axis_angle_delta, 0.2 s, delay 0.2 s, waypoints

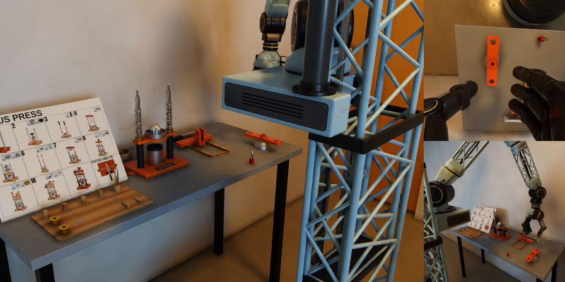R 506 -379 229, 0 4 -100, 1 100 4, 52, tips 0 -39 176, 30 37 178, 0 37 178, -30 36 178. Base. Camera -520 963 629, 66 -67 -34, -71 -71 1

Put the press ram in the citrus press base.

position: 0.0 0.0 -10.0; rotation: -0.26 -0.28 -0.93 1.4; gripper: 5.2; thumb: 0.0 0.0 0.0; index: 0.0 0.0 0.0; middle: 0.0 0.0 0.0; ring: 0.0 0.0 0.0
base: 0.0 0.0 0.0
